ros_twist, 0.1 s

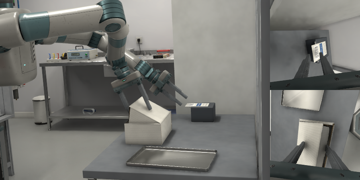R 561 128 974, 37 -7 -93, -91 18 -37, 79. L 757 443 951, 75 -14 -64, 63 -13 77, 35. Base. Camera 687 -1629 1366, -8 98 -17, 100 7 -6

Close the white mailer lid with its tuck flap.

right_twist: {linear: {x: -0.038, y: 0.003, z: 0.013}, angular: {x: 0.16, y: 0.56, z: 0.00}}
right_gripper: {position: 0.092}
left_twist: {linear: {x: 0.055, y: -0.014, z: -0.035}, angular: {x: 0.00, y: 0.00, z: 0.00}}
left_gripper: {position: 0.035}
cmd_vel: {linear: {x: 0.000, y: 0.000}, angular: {z: 0.00}}
